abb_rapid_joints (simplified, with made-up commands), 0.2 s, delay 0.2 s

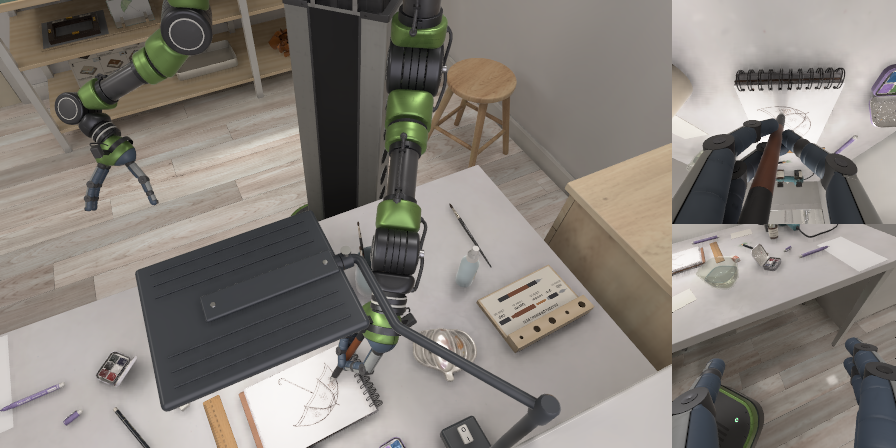R joints 58 1 65 43 -110 -14, 380 -370 94, 66 35 -67, 45 -89 -3, 126, tips 0 -75 146, 12 74 147, -12 74 147. L joints 13 -4 77 3 -20 -142, 541 266 89, 40 -35 -85, 73 68 7, 0, tips 0 5 145, 12 -15 147, -12 0 144. Torso joints 797. Base. Camera 829 384 922, -55 -25 -80, -38 93 -3
T_ROB_R: MoveAbsJ [57.7,1.2,64.9,42.6,-110.1,-13.7], v10, fine, tool0;
T_ROB_R: g_MoveTo 126.1;
T_ROB_R: Set_thumb [0.0,-74.8,145.6];
T_ROB_R: Set_index [11.5,73.6,146.7];
T_ROB_R: Set_middle [-11.5,73.6,146.7];
T_ROB_L: MoveAbsJ [13.4,-4.0,76.6,2.6,-19.7,-141.7], v10, fine, tool0;
T_ROB_L: g_MoveTo 0.0;
T_ROB_L: Set_thumb [0.0,4.9,144.8];
T_ROB_L: Set_index [11.5,-14.5,147.3];
T_ROB_L: Set_middle [-11.5,-0.4,144.1];
Set_torso [796.7];
Set_base [0.0,0.0,0.0];

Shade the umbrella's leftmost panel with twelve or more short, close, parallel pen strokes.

T_ROB_R: MoveAbsJ [57.6,1.2,64.8,42.6,-110.1,-13.7], v10, fine, tool0;
T_ROB_L: MoveAbsJ [13.7,-4.9,78.4,2.8,-21.0,-142.3], v40, fine, tool0;
T_ROB_L: g_MoveTo 0.6;
T_ROB_L: Set_thumb [0.0,-4.3,140.1];
T_ROB_L: Set_index [11.5,-4.1,143.3];
T_ROB_L: Set_middle [-11.5,2.1,143.1];
